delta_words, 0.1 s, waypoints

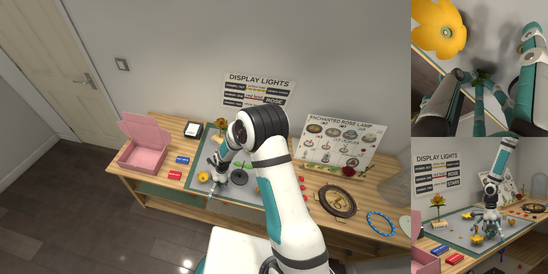R 81 897 442, 0 100 -1, 97 0 -25, 18, tips 0 -17 147, 105 -34 136, 11 13 148, -10 13 148, -106 -34 135. Base. Camera 936, 0 75 66, 100 0 0

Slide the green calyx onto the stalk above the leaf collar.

R right 7 up 59 away 3 tipaway 0 close 14t500507496i491503506m494494496r505493496l503501503 B500500500
